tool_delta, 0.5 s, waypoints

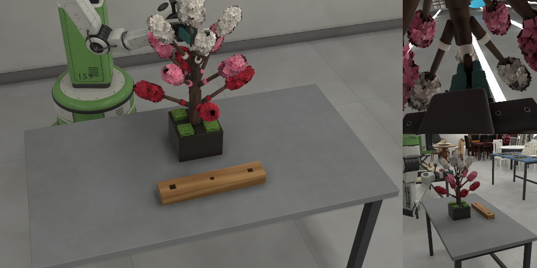R -26 893 1578, 38 -8 -92, 92 7 38, 12. Base. Camera 2005, 1 63 77, 100 -1 0

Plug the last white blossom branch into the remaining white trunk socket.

R502500502501501499520 B500500500
